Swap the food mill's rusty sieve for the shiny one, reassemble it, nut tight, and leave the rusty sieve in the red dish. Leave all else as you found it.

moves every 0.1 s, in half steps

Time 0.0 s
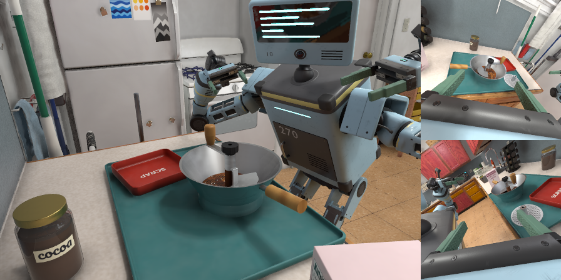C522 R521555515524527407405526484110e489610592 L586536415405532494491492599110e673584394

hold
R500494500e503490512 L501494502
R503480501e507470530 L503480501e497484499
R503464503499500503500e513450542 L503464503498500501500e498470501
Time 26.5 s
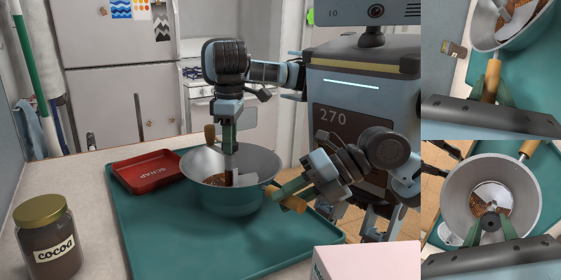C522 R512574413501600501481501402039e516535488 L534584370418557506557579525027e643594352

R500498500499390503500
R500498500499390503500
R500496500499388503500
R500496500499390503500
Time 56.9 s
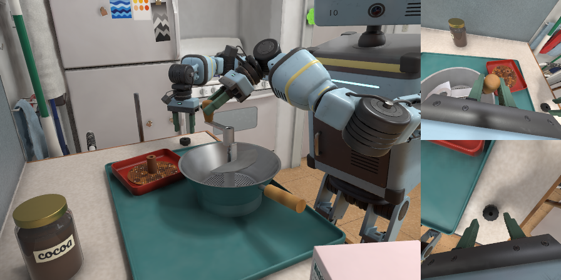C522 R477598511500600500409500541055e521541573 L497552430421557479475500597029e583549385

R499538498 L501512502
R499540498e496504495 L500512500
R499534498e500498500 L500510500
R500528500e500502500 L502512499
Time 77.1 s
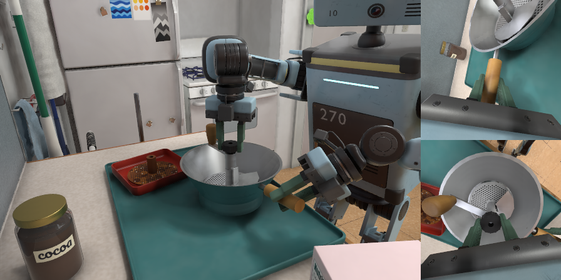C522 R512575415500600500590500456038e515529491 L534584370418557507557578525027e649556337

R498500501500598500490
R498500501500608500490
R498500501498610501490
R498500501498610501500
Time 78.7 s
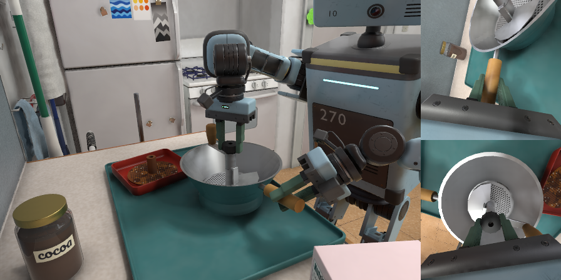C522 R512575414501600500419500559038e519519491 L534584370418557507557578525027e649556337

R501502502498610501500
R501502502499610503500
R500502500499610503500
R500502500498612501500
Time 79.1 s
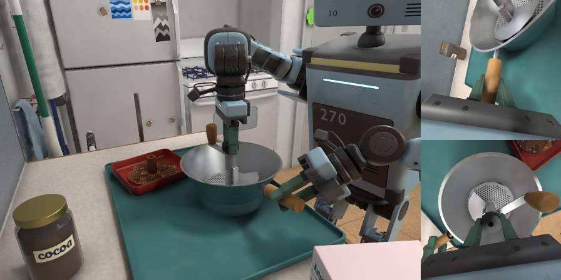C522 R512575415501600500490500599038e520515491 L534584370418557507557578525027e649556337

R500502500498610501500
R500502500498602501500
R500502500499564503500e511482499
R500502500501522502500
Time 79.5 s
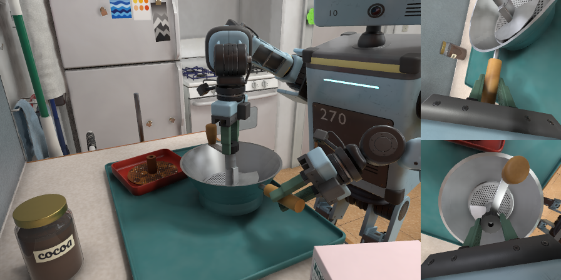C522 R512575415500600500546500589038e522512490 L534584370418557507557578525027e649556337

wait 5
L501496497
hold
hold
R500502500498502501500
R500502500498512501500
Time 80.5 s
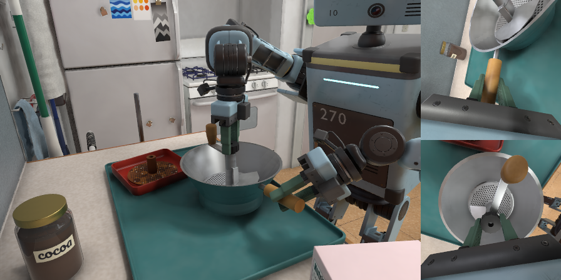C522 R512575415501600500548500588038e523511490 L534584370418557507557578525027e649556337

R500502500500550500500
R500502500500588500500
R500502500498606501500
R500502500500602500500
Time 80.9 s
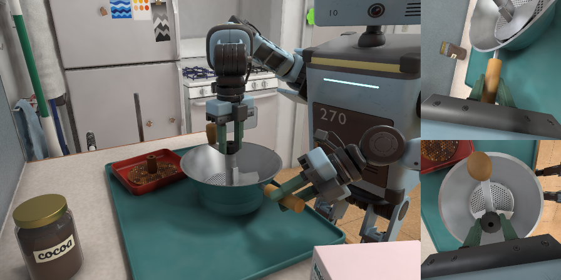C522 R512575414501600500582500557038e525509490 L534584370418557507557578525027e649556337

R500502500500564500500
hold
hold
hold
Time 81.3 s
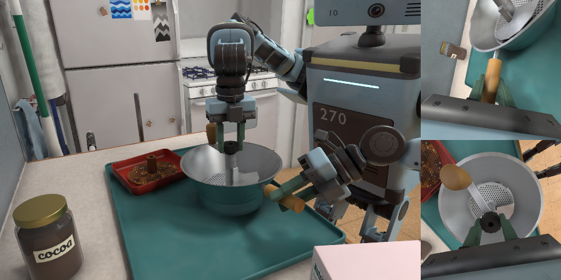C522 R512575414501600500598499522038e526507489 L534584370418557507557578525027e649556337

R501502502501462502510
R501502502501422502500
R500500500500400500500
R500498500500392500500
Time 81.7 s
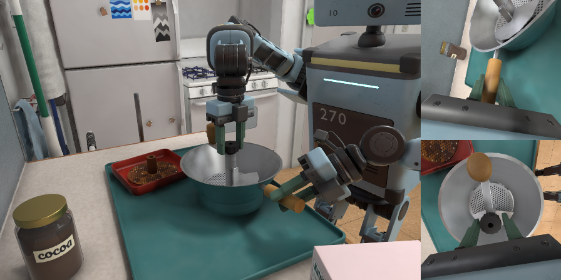C522 R512575415500600500583500556048e524510490 L534584370418557507557578525027e649556337

R500500500500390500500
R500500500500392500500e490514502
R500500500500390500500
R502500499500396500500
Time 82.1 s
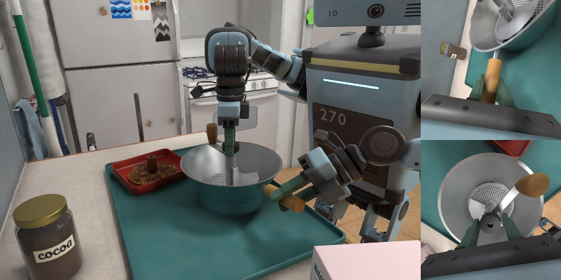C522 R512575415500600500504500600048e521514491 L534584370418557507557578525027e649556337

R500498500501436502500
R499500503501478502500 L501498502
hold
hold
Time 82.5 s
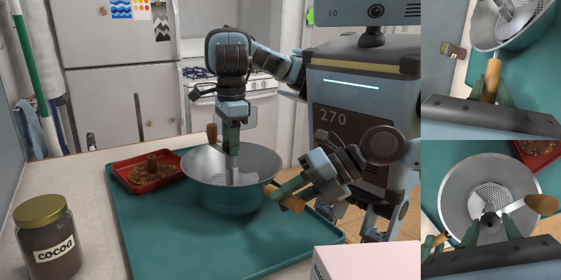C522 R512575415500600500475500597048e520515491 L534584370418557507557578525027e649556337

R500500500499536498460
R500500500499574498460
R500500500500594500460
R501500502500598500490
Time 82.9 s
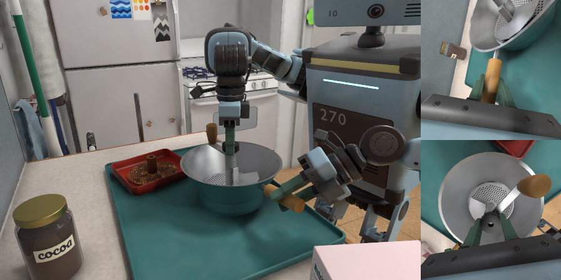C522 R512575414500600500511500599039e521514491 L534584370418557507557578525027e649556337

R501500502500564500490
R500500500500524500490
hold
hold
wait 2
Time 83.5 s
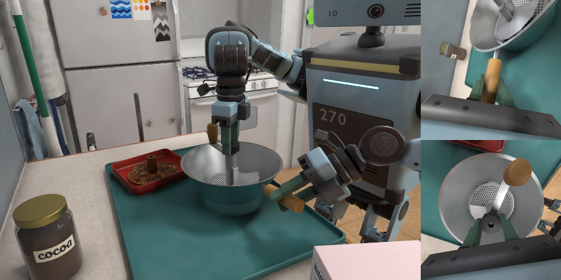C522 R512575415500600500546500589039e522512491 L534584370418557507557578524027e649556337

R500500500498550501500e510484498
R500500500498588501500
R501500497500566500500
hold
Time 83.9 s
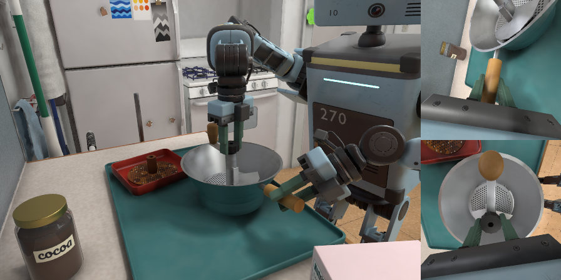C522 R513575415500600501575500566039e524510490 L534584370419558507557578524027e649556337

hold
hold
R497500499498508501535 L503496501500498500540
L503496501500498500540
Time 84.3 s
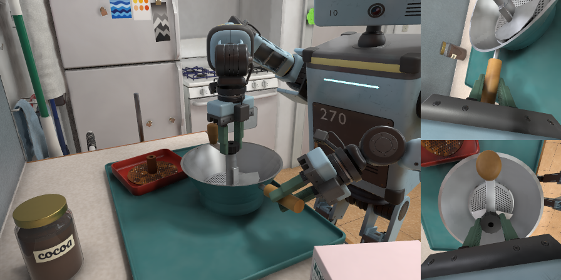C522 R513575414500600500577500564043e524510490 L534583370418557507557579524034e649556337

R498500501 L502500499500498500534
L502504499
hold
hold
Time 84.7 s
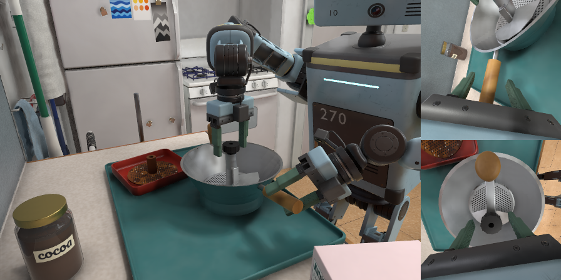C522 R512575415500600500578500562074e524509490 L534583370418557507557579525068e649556337

L500500500
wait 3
R500490500 L506496499
R500474500500496500500 L517488499
R500454500500488500500 L531476496
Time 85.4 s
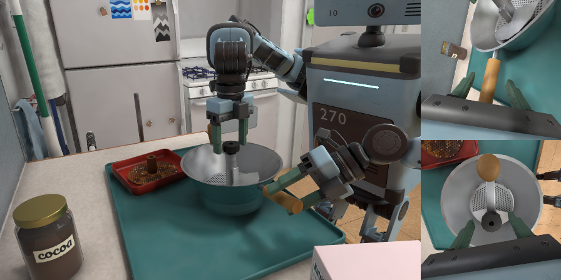C522 R512574415500600500578500562074e524509490 L535583370418557507557578525068e651555337

R503436501500478500500 L546466494
R507428506500470500500 L555460494
R511434515500466500500 L557460494
R521450530500466500500 L550466494
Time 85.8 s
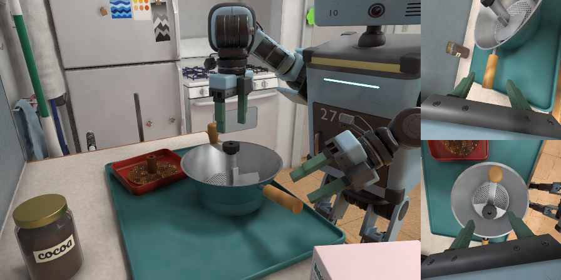C522 R513558416500600499563500578074e526504492 L547574369418557507557579525068e662552337

R531466547501468502500 L536474497
R534478550501472502500 L522484499
R528488542502480499500
R517496527502488499500
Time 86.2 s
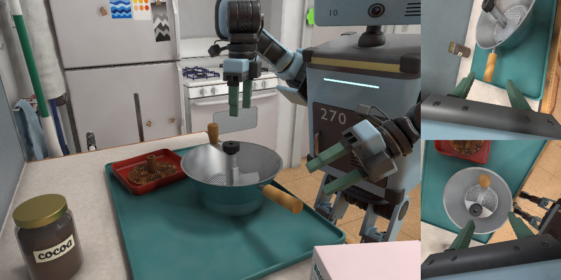C522 R520553426499600500546501589074e525500502 L553570369418557507557579525068e668550337

R507500510 L499500498
hold
hold
L500500500
